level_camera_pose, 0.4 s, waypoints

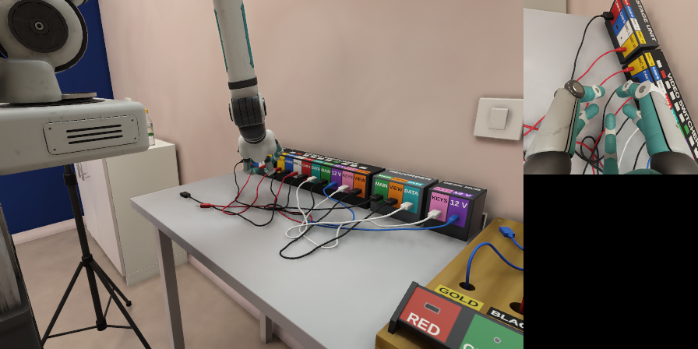R -5 239 895, 11 68 72, 91 22 -34, 40, tips 0 -28 147, 26 -9 146, 16 23 147, -17 22 147, -27 -9 147. Base. Camera 350, -1 29 96, 100 3 0
R499560474511568572591522466040t500500500i500500500m500500500r500500500l500500500 B500500500

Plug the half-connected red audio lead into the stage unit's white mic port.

R488560466477569569597522510040
